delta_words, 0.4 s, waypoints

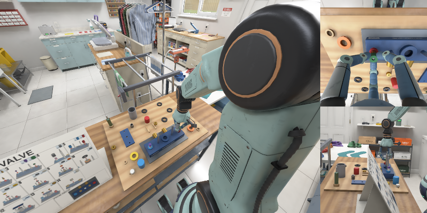R 114 535 376, 1 100 0, -100 1 -5, 15, tips 0 -16 146, 14 8 146, -13 7 146. Base. Camera 634, 0 69 72, 100 0 0

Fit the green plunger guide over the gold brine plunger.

R down 7 close 15t500514493i483490489m517489489 B500500500
